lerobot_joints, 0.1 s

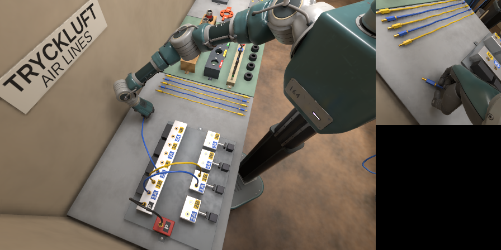R joints 43 45 -65 50 -105 80 26, 478 -429 18, 27 -22 -94, -87 36 -34, 7, tips 17 31 106, 18 63 108, 6 43 74, -10 40 66, -21 39 60. Torso joints 908. Base. Camera 476 132 821, -20 -43 -88, -92 40 2
{"j1.pos": 43.4, "j2.pos": 45.5, "j3.pos": -64.7, "j4.pos": 49.6, "j5.pos": -105.3, "j6.pos": 80.0, "j7.pos": 25.8, "grip.pos": 7, "thumb_x.pos": 17.4, "thumb_y.pos": 30.9, "thumb_z.pos": 106.4, "index_x.pos": 17.7, "index_y.pos": 63.1, "index_z.pos": 107.7, "middle_x.pos": 6.4, "middle_y.pos": 43.0, "middle_z.pos": 74.0, "ring_x.pos": -10.1, "ring_y.pos": 39.9, "ring_z.pos": 66.0, "little_x.pos": -21.2, "little_y.pos": 39.4, "little_z.pos": 59.5, "t1.pos": 907.9, "forward.pos": 0.0, "left.pos": 0.0, "turn_left.pos": 0.0}

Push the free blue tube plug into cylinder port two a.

{"j1.pos": 42.8, "j2.pos": 44.7, "j3.pos": -65.1, "j4.pos": 48.7, "j5.pos": -105.9, "j6.pos": 79.2, "j7.pos": 26.9, "grip.pos": 7, "thumb_x.pos": 17.4, "thumb_y.pos": 30.9, "thumb_z.pos": 106.4, "index_x.pos": 17.5, "index_y.pos": 63.3, "index_z.pos": 107.7, "middle_x.pos": 5.7, "middle_y.pos": 43.3, "middle_z.pos": 74.8, "ring_x.pos": -10.2, "ring_y.pos": 39.8, "ring_z.pos": 65.9, "little_x.pos": -21.2, "little_y.pos": 39.5, "little_z.pos": 58.8, "t1.pos": 907.9, "forward.pos": 0.1, "left.pos": 0.1, "turn_left.pos": 0.0}
